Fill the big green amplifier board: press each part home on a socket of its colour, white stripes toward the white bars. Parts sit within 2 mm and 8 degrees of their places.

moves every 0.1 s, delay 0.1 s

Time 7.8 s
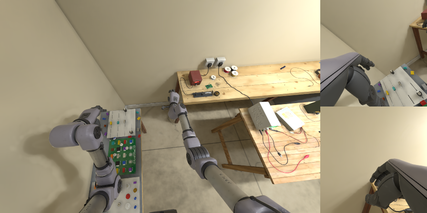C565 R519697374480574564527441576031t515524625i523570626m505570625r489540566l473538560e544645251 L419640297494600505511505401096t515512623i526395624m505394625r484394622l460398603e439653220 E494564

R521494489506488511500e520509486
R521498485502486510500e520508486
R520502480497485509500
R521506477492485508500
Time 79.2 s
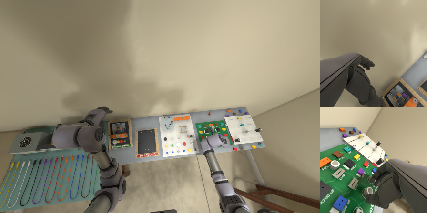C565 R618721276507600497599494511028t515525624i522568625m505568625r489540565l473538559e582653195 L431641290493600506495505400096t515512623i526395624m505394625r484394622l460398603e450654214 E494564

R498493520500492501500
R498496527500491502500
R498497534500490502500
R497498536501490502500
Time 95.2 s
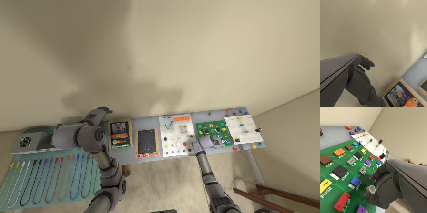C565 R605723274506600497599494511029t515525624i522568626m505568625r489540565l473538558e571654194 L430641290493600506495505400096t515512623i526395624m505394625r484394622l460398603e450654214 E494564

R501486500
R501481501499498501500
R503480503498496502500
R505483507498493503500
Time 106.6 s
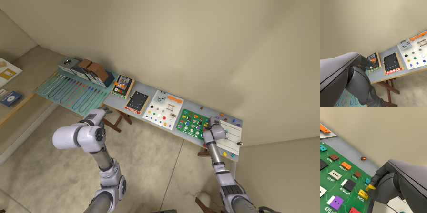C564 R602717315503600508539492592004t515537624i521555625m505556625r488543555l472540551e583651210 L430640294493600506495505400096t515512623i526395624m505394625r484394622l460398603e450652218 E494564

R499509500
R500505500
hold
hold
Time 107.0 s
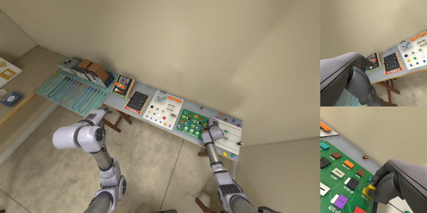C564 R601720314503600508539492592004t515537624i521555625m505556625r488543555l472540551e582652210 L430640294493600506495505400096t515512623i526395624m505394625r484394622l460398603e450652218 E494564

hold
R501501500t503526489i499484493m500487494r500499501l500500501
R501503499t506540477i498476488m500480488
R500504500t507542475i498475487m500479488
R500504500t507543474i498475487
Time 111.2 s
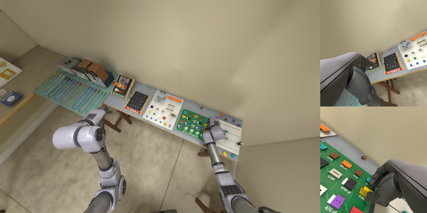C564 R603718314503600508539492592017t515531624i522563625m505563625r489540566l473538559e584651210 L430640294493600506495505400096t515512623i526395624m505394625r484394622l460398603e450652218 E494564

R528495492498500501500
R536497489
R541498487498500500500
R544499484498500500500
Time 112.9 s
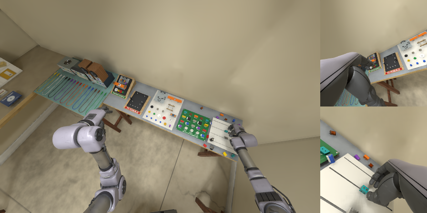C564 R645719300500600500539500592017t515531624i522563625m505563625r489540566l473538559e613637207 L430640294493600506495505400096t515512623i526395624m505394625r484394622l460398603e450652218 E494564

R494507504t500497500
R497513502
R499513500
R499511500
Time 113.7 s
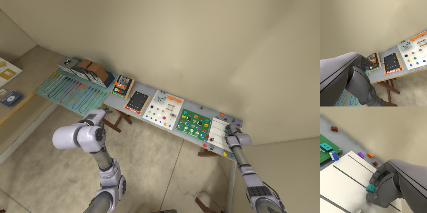C564 R642725301500600500541500591024t515528624i522567625m505566625r489540566l473538559e608641211 L430640294493600506495505400096t515512623i526395624m505394625r484394622l460398603e450652218 E494564

hold
hold
Rt500501500i500499500m500498500
Rt500505500i500495500m500495500
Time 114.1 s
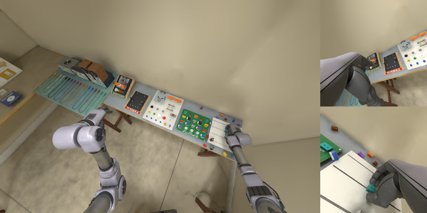C564 R642725301500600499541501591024t515528624i522567625m505566625r489540566l473538559e608641211 L430640294493600506495505400096t515512623i526395624m505394625r484394622l460398603e450652218 E494564

Rm500495500
Rt500504500i500495500m500495500
Rt500503500i500495500m500495500
Rt500503500i500495500m500495500
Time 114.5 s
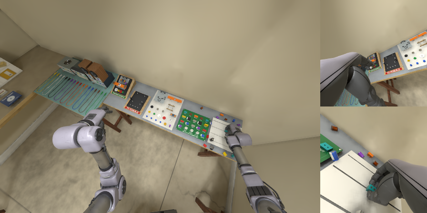C564 R642725301500600499541501591013t515533624i522561625m505560626r489540566l473538559e608641211 L430640294493600506495505400096t515512623i526395624m505394625r484394622l460398603e450652218 E494564

Rt500499500i499495500m500499500
Rt500504499i500498499m500498499
Rt501511496i500496498m500495497r500500497l500500498
Rt502518494i500494497m500492496
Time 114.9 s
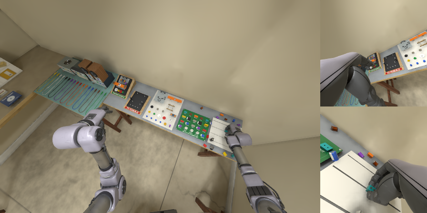C564 R642725301500600499541501591011t515533624i521559625m505558625r489540565l473538559e608641211 L430640294493600506495505400096t515512623i526395624m505394625r484394622l460398603e450652218 E494564

R500499500i499493497r500500497l500500497
R500492500i499492497r500500497
R500485500l500500498
R497482502501500500500r500500497l500500498
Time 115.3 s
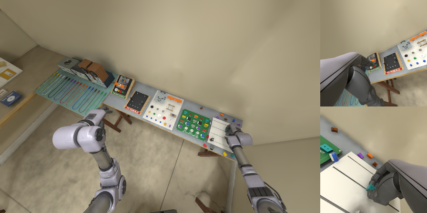C564 R642722302500600499541501591009t515534624i521559625m505558625r489540561l473538556e610639209 L430640294493600506495505400096t515512623i526395624m505394625r484394622l460398603e450652218 E494564

R491483506r500500497l500500498
R482487511501500499500
R475491517502500499500r500501497l500501498
R466495522502499500500
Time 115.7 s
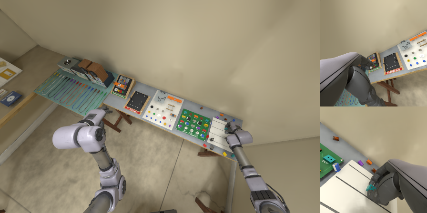C564 R635716306501600501541498591009t515534624i521559625m505558625r488541558l473538553e608640208 L430640294493600506495505400096t515512623i526395624m505394625r484394622l460398603e450652218 E494564

R460496526502499499500
R458498528502499499500r500501499l500501499
R458500528502499499500
R463501525502499499500
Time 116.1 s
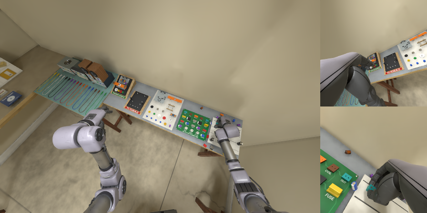C564 R617715318502600504539495592009t515534624i521559625m505558625r488542556l472540552e594648216 L430640294493600506495505400096t515512623i526395624m505394625r484394622l460398603e450652218 E494564

R469503519502500499500
R478505514
R484508510501499500500
R492510506501499500500
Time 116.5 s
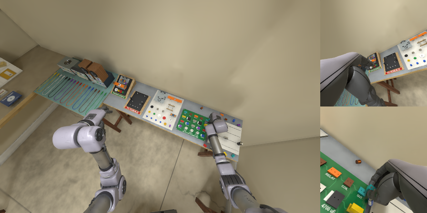C564 R607717325503600506539493592009t515534624i521559625m505558625r488542556l472540552e584650221 L430640294493600506495505400096t515512623i526395624m505394625r484394622l460398603e450652218 E494564

R497512501501500500500
R500507500
hold
R501500500
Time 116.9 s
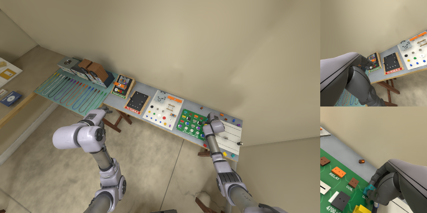C564 R606720325503600507539492592009t515534624i521559625m505558625r488542556l472540552e583651223 L430640294493600506495505400096t515512623i526395624m505394625r484394622l460398603e450652218 E494564

hold
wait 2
R501502500500499500500t503527489i499486495m500487493r500500501
R501504499500498500500t506540478i498478490m500480488
R501504499t506542475i498477489m500478487
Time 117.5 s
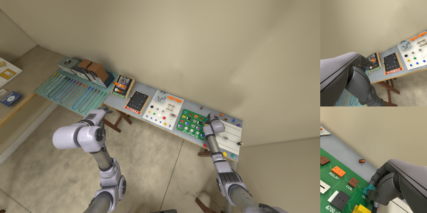C564 R606721325503600507537492593008t515535624i521558625m505558625r488542557l472540552e583651223 L430640294493600506495505400096t515512623i526395624m505394625r484394622l460398603e450652218 E494564

R500504499i498476489r500501499
R500503500l500501499
R499503500m500477487
R499506499i498476488
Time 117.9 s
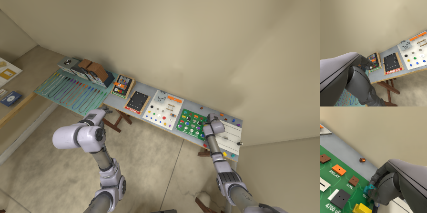C564 R606722325503600507537492593007t514536623i521559625m505558625r488543556l472540551e583651223 L430640294493600506495505400096t515512623i526395624m505394625r484394622l460398603e450652218 E494564

R499508498
R500506498
R499508497
R499511496
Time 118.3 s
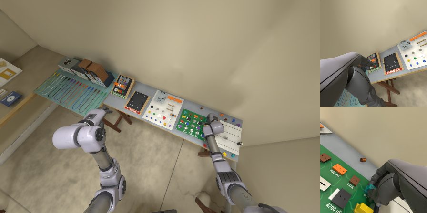C564 R606723325504600508537491593007t514536623i521558625m505558625r488543556l472541551e582651223 L430640294493600506495506400096t515512623i526395624m505394625r484394622l460398603e450652218 E494564

R499512495
R499512495
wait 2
R499508496
R499504497
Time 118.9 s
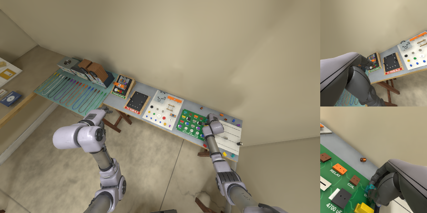C564 R606724325504600508537491593007t514536623i521558625m505558625r488543556l472541551e582651223 L430640294493600506495506400096t515512623i526395624m505394625r484394622l460398603e450652218 E494564

R500501499
R500499500
R500498500
hold
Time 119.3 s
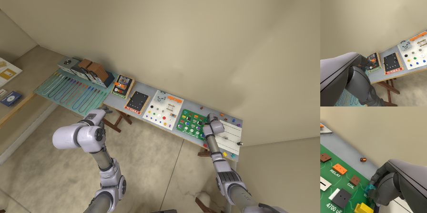C564 R606723325503600507537492593007t514536623i521558625m505558625r488543556l472541551e582651223 L430639294493600506495505400096t515512623i526395624m505394625r484394622l460398603e450652218 E494564

hold
Rt503523490i499488495m500488494
Rt500501500i500499500m500499500
Rt500499500i500501500m500501500
hold
Rt500500499i500500499m500500499
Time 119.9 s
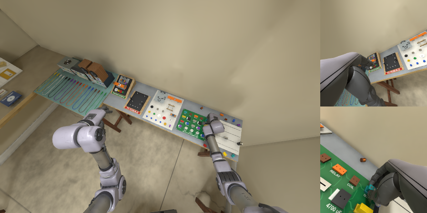C564 R606723325503600507537492593012t514534624i522560626m505560626r488543556l472541551e582651223 L430639294493600506495505400096t515512623i526395624m505394625r484394622l460398603e450652218 E494564

Ri500501499m500500499
Rt500496500i500504500m500505500
Rt501493500i501507500m500507499r500498504l500498504
Rt501494501i500505500m500505500r500499505l500499504
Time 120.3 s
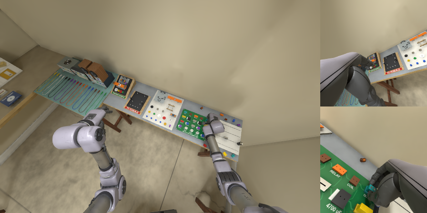C564 R606723325503600507537492593017t514531623i522563625m505563625r488543556l472540551e582651223 L430640294493600506495505400096t515512623i526395624m505394625r484394622l460398603e450652218 E494564

Rt501497501i500502500r500499505l500499504
R500497500t500500501r500499505l500499504
R500490500r500499505l500499504
R502484498r500499504l500499503
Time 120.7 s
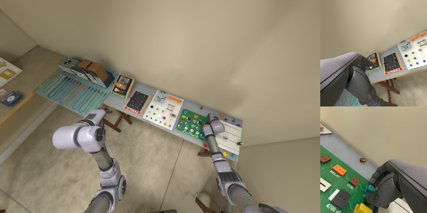C564 R606722325503600507537492593025t515527624i522567625m505567625r489541563l473538557e583651223 L430640294493600506495505400096t515512623i526395624m505394625r484394622l460398603e450652218 E494564

R506484494499500500500l500499502
R511487487
R517490479499501501500
R524494472498501501500
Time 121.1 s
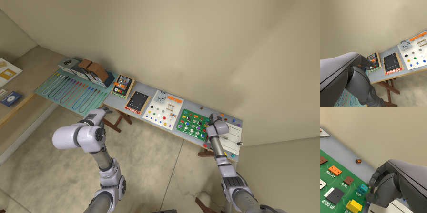C564 R611715319503600506538493592025t515527624i522567625m505567625r489540566l473537559e590649215 L430640294493600506495505400096t515512623i526395624m505394625r484394622l460398603e450652218 E494564

R529497466
R531498463498501501500
R533499459498501501500
R533499461498501501500
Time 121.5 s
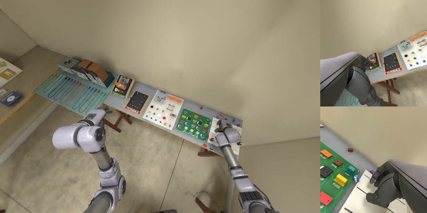C564 R625714303502600503539496592024t515527624i522567625m505567625r489540566l473537559e605642202 L430640294493600506495505400096t515512623i526395624m505394625r484394622l460398603e450652218 E494564

R530501464
R525502470499500501500
R521504475498501501500
R516506482
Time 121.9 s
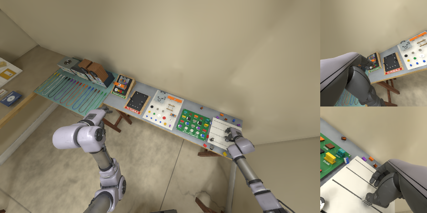C564 R635714291501600501539498592024t515527624i522567625m505567625r489540566l473537559e615634194 L430640294493600506495505400096t515512623i526395624m505394625r484394622l460398603e450652218 E494564

R509508489
R504507494499500500500
hold
hold
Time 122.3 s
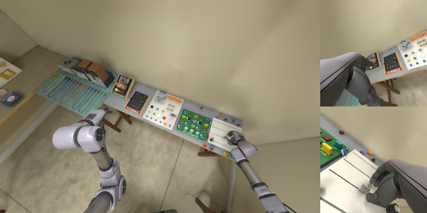C564 R639717286500600500540500592024t515527624i522567625m505567625r489540566l473537559e617631192 L430640294493600506495505400096t515512623i526395624m505394625r484394622l460398603e450652218 E494564

hold
R496501502
R493502504500500501500
R494508504
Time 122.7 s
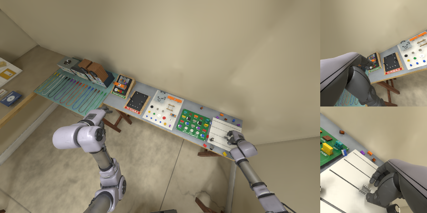C564 R637717287500600500540500592024t515527624i522567625m505567625r489540566l473537559e616633193 L430640294493600506495505400096t515512623i526395624m505394625r484394622l460398603e450652218 E494564

R498513502
R499513501
R500511500
R500506500
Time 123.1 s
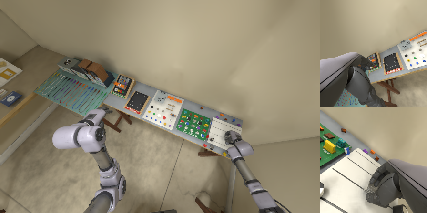C564 R636722288499600500540501592024t515527624i522567625m505567625r489540566l473537559e612636195 L430640294493600506495505400096t515512623i526395624m505394625r484394622l460398603e450652218 E494564

hold
hold
Rt500502500i500499500m500498500
Rt500505500i500496500m500495500
Rm500495500
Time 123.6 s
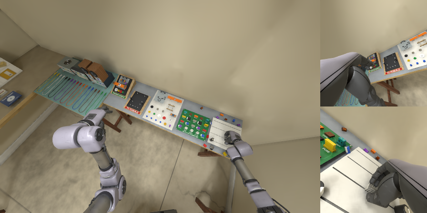C564 R636723288499600500540500592021t515529624i522565625m505565625r489540566l473537559e611637195 L430640294493600506495505400096t515512623i526395624m505394625r484394622l460398603e450652218 E494564

Rt500504500i500496500m500495500
Rt500504500i500496500m500495500
Rt500504500i500496500m500495500
Rt500499500i500496500m500499500
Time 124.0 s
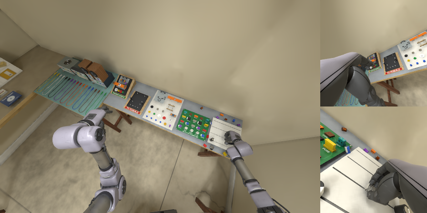C564 R636723288499600500540500592012t515533625i522561625m505559626r489540566l473537559e611637195 L430640294493600506495505400096t515512623i526395624m505394625r484394622l460398603e450652218 E494564

Rt500503499i500499500m500498499
Rt501510497i500497499m500495498r500500499l500500499
Rt502517495i500495498m500493497r500500497l500500497
R500499500t502518494i499493497m500492496
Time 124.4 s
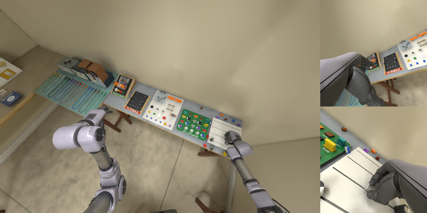C564 R636723288499600500540500592010t515535624i522560625m505558626r489540565l473537558e611637195 L430640294493600506495505400096t515512623i526395624m505394625r484394622l460398603e450652218 E494564

R500493500i499492497m500491496r500500497l500500497
R499486500r500500497l500500498
R496484502l500500498
R490484505r500500497l500500498
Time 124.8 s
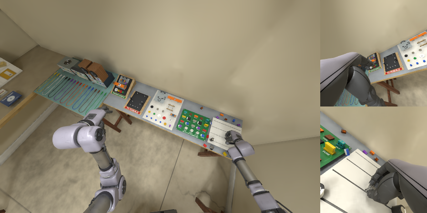C564 R636718288500600500540500592009t515535624i522560625m505558625r489540561l473537555e614634193 L430640294493600506495505400096t515512623i526395624m505394625r484394622l460398603e450652218 E494564

R480487508501500500500
R471491512502500499500r500501497l500501498
R461495516
R455496518501499499500
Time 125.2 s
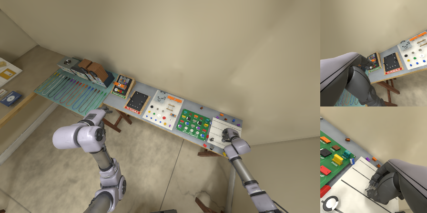C564 R626714292500600501540498592009t515535624i522560625m505558625r488541558l473538553e611636193 L430640294493600506495505400096t515512623i526395624m505394625r484394622l460398603e450652218 E494564

R452497520502499500500r500501499l500501499
R450498521502499500500
R450499521
R451500520501499499500
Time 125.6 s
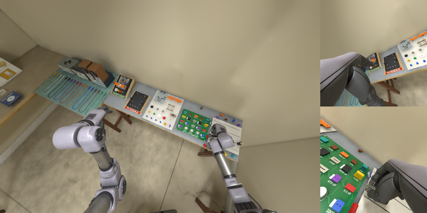C564 R602713302501600504539496592009t515535624i522560625m505558625r488542557l472539552e588649198 L430640294493600506495505400096t515512623i526395624m505394625r484394622l460398603e450652218 E494564

R452501520502499499500t501516494r500501499l500501499
R454501519
R459502517502499500500
R465503514
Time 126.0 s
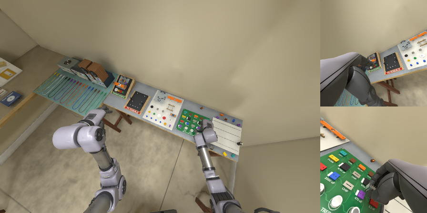C564 R582714310502600506538493592009t515535624i522560625m505558625r488543556l472540551e568654204 L430640294493600506495506400096t515512623i526395624m505394625r484394622l460398603e450652218 E494564

R475505509501500500500
R483506507501500500500
R492509504
R497512501
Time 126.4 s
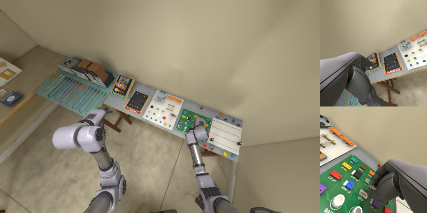C564 R574716313502600508538492592009t515535624i522560625m505558625r488543556l472540551e560654208 L430640294493600506495505400096t515512623i526395624m505394625r484394622l460398603e450652218 E494564

R500508499
hold
R501500500
hold
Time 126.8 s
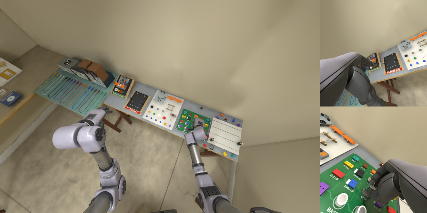C564 R574719313502600508538492592009t515535624i522560625m505558625r488543556l472540551e560654208 L430640294493600506495505400096t515512623i526395624m505394625r484394622l460398603e450652218 E494564

hold
hold
R501502499501496500500t503529487i499485494m500484492r500499501l500500501
R501503499502493501500t507544474i498476489m500476486
R501502499501495501500t508549467i498473486m500473483r500500501
